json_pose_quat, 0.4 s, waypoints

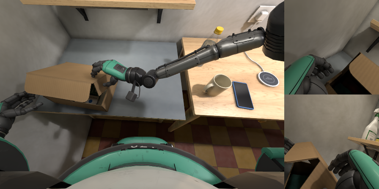R 391 177 170, 5 71 -70, 42 62 66, 41, tips 15 19 125, 21 74 126, 4 75 125, -12 76 122, -28 78 109. L 320 461 127, 72 -59 -38, -64 -76 -3, 58, tips 15 -10 124, 21 -83 125, 4 -83 125, -12 -84 121, -27 -86 110. Base. Head 0 55. Camera 127 0 545, 46 0 -89, 0 -100 0
{"right": {"position": [0.391, 0.177, 0.170], "rotation": [0.060, -0.208, -0.898, -0.383], "gripper": 0.041, "thumb": [0.015, 0.019, 0.125], "index": [0.021, 0.074, 0.126], "middle": [0.004, 0.075, 0.125], "ring": [-0.012, 0.076, 0.122], "little": [-0.028, 0.078, 0.109]}, "left": {"position": [0.320, 0.461, 0.127], "rotation": [0.178, 0.777, -0.293, 0.528], "gripper": 0.058, "thumb": [0.015, -0.010, 0.124], "index": [0.021, -0.083, 0.125], "middle": [0.004, -0.083, 0.125], "ring": [-0.012, -0.084, 0.121], "little": [-0.027, -0.086, 0.110]}, "base": [0.000, 0.000, 0.000], "head": [0.001, 0.959]}

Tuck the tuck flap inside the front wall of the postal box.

{"right": {"position": [0.393, 0.176, 0.172], "rotation": [0.041, -0.182, -0.922, -0.341], "gripper": 0.042, "index": [0.021, 0.074, 0.125]}, "left": {"position": [0.283, 0.457, 0.135], "rotation": [0.102, 0.767, -0.376, 0.510], "middle": [0.004, -0.084, 0.126]}}
